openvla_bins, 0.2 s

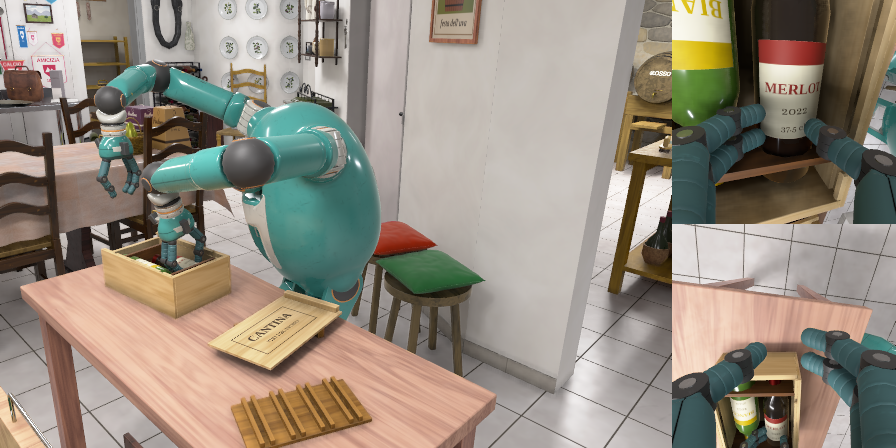R -572 -90 1457, -2 94 34, 55 -27 79, 28, tips 0 -23 146, 12 22 146, -12 22 147. L -350 96 1311, 14 83 53, 57 -51 65, 31, tips 0 25 145, 12 -23 146, -12 -23 146. Base. Camera 1441, 3 -95 -33

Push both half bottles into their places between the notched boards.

128 128 128 128 128 128 58 128 128 128 128 128 128 128 128 128 127 127 130 120 126 134 62 128 128 128 128 128 128 128 128 128 128 128 128
